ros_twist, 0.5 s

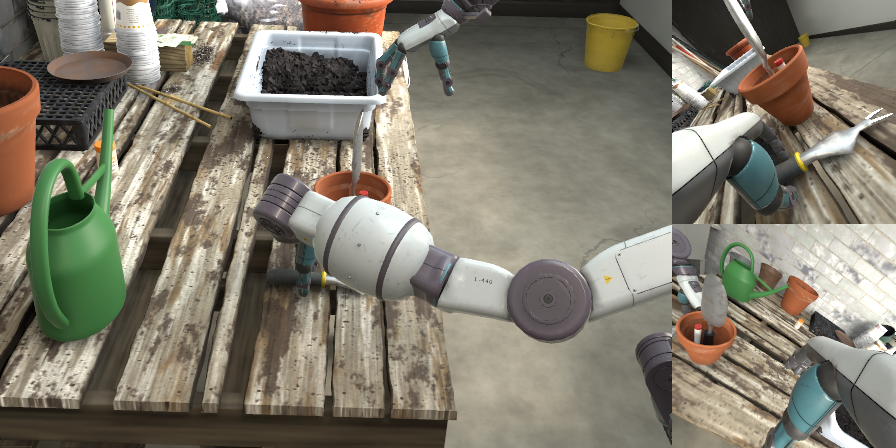R 677 -458 257, 0 0 -100, 100 0 0, 119, tips 21 -14 152, 30 130 154, 6 130 155. L 896 -72 21, 0 0 -100, 6 100 0, 43, tips 22 -26 153, 30 -90 154, 6 -89 154. Camera 830 1143 888, 1 -85 -52, -100 -2 2

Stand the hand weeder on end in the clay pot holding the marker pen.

right_twist: {linear: {x: 0.000, y: 0.000, z: 0.000}, angular: {x: 0.00, y: 0.00, z: 0.00}}
right_gripper: {position: 0.119}
right_thumb: {thumb_x: 0.000, thumb_y: 0.000, thumb_z: 0.000}
right_index: {index_x: 0.000, index_y: 0.000, index_z: 0.000}
right_middle: {middle_x: 0.000, middle_y: 0.000, middle_z: 0.000}
left_twist: {linear: {x: 0.000, y: 0.000, z: 0.002}, angular: {x: 0.00, y: 0.00, z: 0.00}}
left_gripper: {position: 0.035}
left_thumb: {thumb_x: -0.001, thumb_y: -0.003, thumb_z: 0.000}
left_index: {index_x: 0.000, index_y: 0.005, index_z: 0.001}
left_middle: {middle_x: 0.000, middle_y: 0.011, middle_z: 0.001}
